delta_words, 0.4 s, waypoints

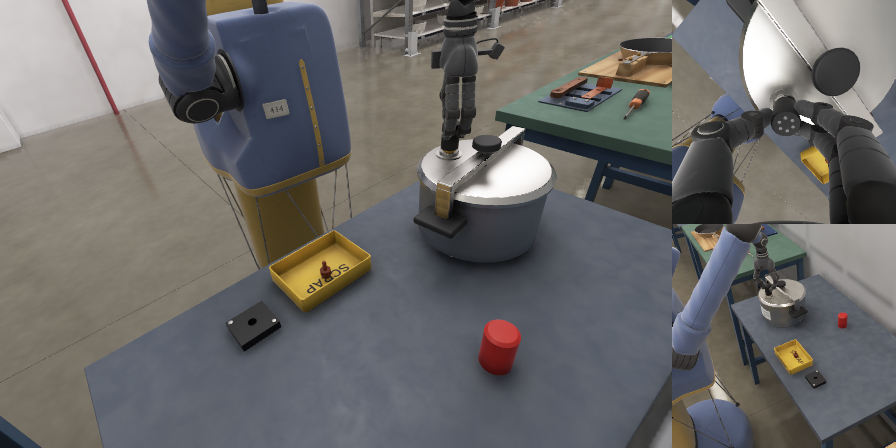R 217 327 763, 0 100 -2, -3 -2 -100, 25, tips 0 -24 175, 15 23 177, -15 24 177. Base. Camera 1322, -6 59 80, 99 10 0

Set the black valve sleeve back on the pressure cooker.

R right 2 down 4 near 2 tipaway 1 cw 40 close 14t500532484i500475490m500471488 B500500500
